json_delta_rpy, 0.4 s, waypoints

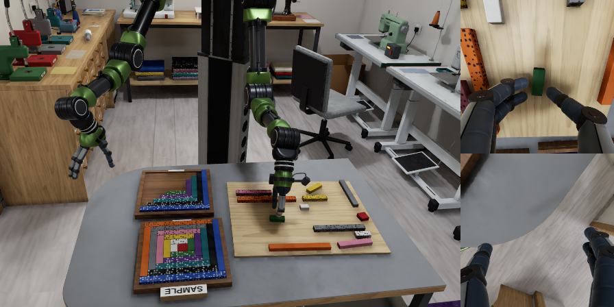R 685 -98 97, 20 2 -98, 96 -22 19, 126, tips 0 -75 146, 12 74 147, -12 74 147. L 521 530 56, 0 0 -100, 91 41 0, 25, tips 0 21 145, 12 -21 147, -12 -21 147. Base. Camera 1437 773 828, -77 -36 -52, -45 89 4

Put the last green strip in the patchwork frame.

{"left": {"position": {"x": 1.5, "y": 0.0, "z": -28.6}, "rotation": {"roll": -0.1, "pitch": 0.1, "yaw": 0.5}, "thumb": {"thumb_x": 0.0, "thumb_y": 0.1, "thumb_z": 0.0}, "index": {"index_x": 0.0, "index_y": 0.2, "index_z": -0.1}, "middle": {"middle_x": 0.0, "middle_y": 0.6, "middle_z": 0.0}}, "base": {"forward": 0.1, "left": 0.0, "turn_left": 0.0}}
